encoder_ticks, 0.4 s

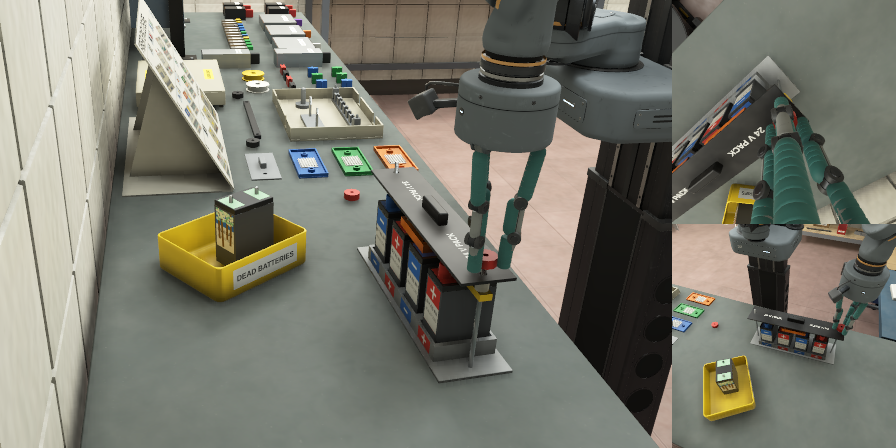R joints -31 -27 51 60 -24 82 -151, 446 484 159, 0 0 -100, -9 100 0, 25. Torso joints 852. Camera 779 1178 561, -20 -87 -45, -98 21 4
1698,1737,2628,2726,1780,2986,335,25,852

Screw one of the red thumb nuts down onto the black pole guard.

1702,1731,2637,2732,1786,2967,323,19,852
